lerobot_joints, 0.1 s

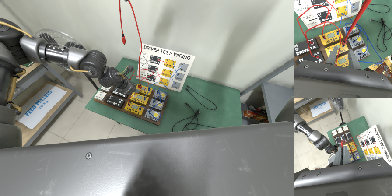R joints 140 13 -97 94 -62 32 -46, 499 16 636, 30 40 -87, 80 -60 0, 3. L joints 96 23 -116 121 -37 -24 116, 470 30 225, 26 -48 -84, -88 -47 0, 34. Torso joints 872. Base. Camera 116 -5 730, 48 -5 -87, -9 -100 0
{"right_j1.pos": 140.3, "right_j2.pos": 13.5, "right_j3.pos": -96.6, "right_j4.pos": 93.7, "right_j5.pos": -61.8, "right_j6.pos": 32.1, "right_j7.pos": -46.1, "right_grip.pos": 3, "left_j1.pos": 96.0, "left_j2.pos": 22.7, "left_j3.pos": -116.2, "left_j4.pos": 121.1, "left_j5.pos": -36.8, "left_j6.pos": -24.0, "left_j7.pos": 115.7, "left_grip.pos": 31, "t1.pos": 872.4, "forward.pos": 0.0, "left.pos": 0.0, "turn_left.pos": 0.0}

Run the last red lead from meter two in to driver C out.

{"right_j1.pos": 140.3, "right_j2.pos": 13.5, "right_j3.pos": -96.6, "right_j4.pos": 93.7, "right_j5.pos": -61.8, "right_j6.pos": 32.1, "right_j7.pos": -46.1, "right_grip.pos": 0, "left_j1.pos": 95.5, "left_j2.pos": 21.2, "left_j3.pos": -115.8, "left_j4.pos": 118.8, "left_j5.pos": -36.8, "left_j6.pos": -23.2, "left_j7.pos": 115.5, "left_grip.pos": 27, "t1.pos": 872.4, "forward.pos": 0.1, "left.pos": 0.0, "turn_left.pos": 0.0}
